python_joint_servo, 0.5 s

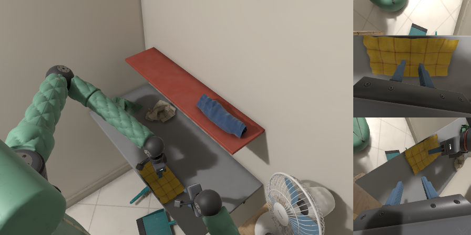R joints 49 35 -70 127 -119 69 -86, 549 73 145, 7 58 -81, 18 79 58, 49. L joints 77 65 -107 130 63 -71 60, 539 297 52, 5 1 -100, 17 99 2, 34. Torso joints 752. Base. Camera 208 -330 1164, 39 57 -72, 82 -57 0
right.servo_j([0.860, 0.619, -1.215, 2.224, -2.082, 1.202, -1.504])
right.gripper.move(0.049)
left.servo_j([1.348, 1.141, -1.870, 2.263, 1.101, -1.242, 1.052])
left.gripper.move(0.034)
torso.move(0.752)
base.move(0.000, 0.000, 0.000)

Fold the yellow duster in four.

right.servo_j([0.810, 0.647, -1.125, 2.202, -1.966, 1.157, -1.324])
left.servo_j([1.306, 1.108, -1.844, 2.215, 1.139, -1.242, 1.237])
